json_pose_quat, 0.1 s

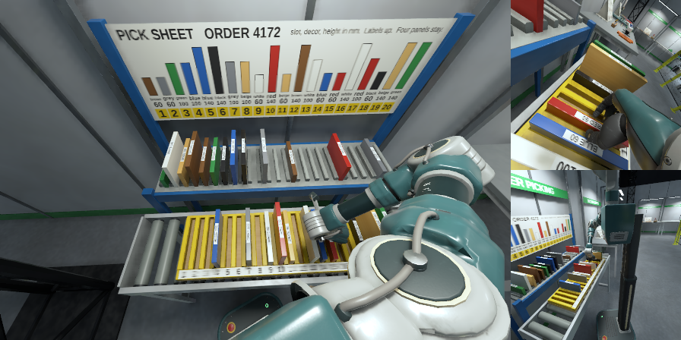R 223 -411 848, 12 -8 -99, -40 -92 3, 15, tips 15 25 125, 15 67 125, 6 43 74, -10 40 65, -22 40 58. Base. Head -26 52. Camera 120 -39 1577, 55 -27 -79, -44 -90 0
{"arm": {"position": [0.223, -0.411, 0.848], "rotation": [0.028, 0.977, -0.202, 0.066], "gripper": 0.015, "thumb": [0.015, 0.025, 0.125], "index": [0.015, 0.067, 0.125], "middle": [0.006, 0.043, 0.074], "ring": [-0.010, 0.040, 0.065], "little": [-0.022, 0.040, 0.058]}, "base": [0.000, 0.000, 0.000], "head": [-0.455, 0.909]}

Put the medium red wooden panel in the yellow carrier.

{"arm": {"position": [0.239, -0.426, 0.889], "rotation": [0.027, 0.977, -0.202, 0.065], "thumb": [0.015, 0.026, 0.125], "ring": [-0.010, 0.040, 0.066], "little": [-0.022, 0.040, 0.059]}, "head": [-0.452, 0.907]}
